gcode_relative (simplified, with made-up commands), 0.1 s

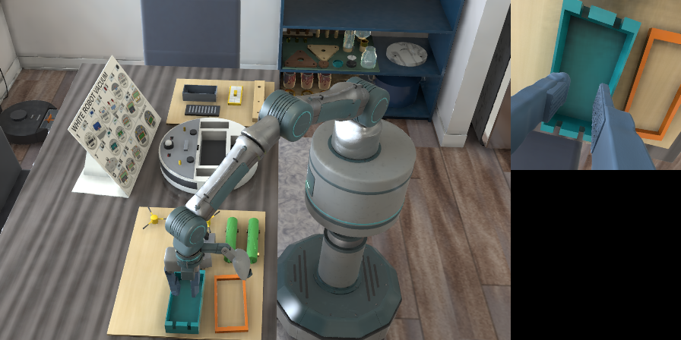R 497 551 832, 0 0 -100, -100 2 0, 31. Base. Camera 338 1475 2103, 0 -74 -67, -100 -2 2

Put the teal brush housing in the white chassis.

G91 G1 X0.3 Y0.4 Z-8.3
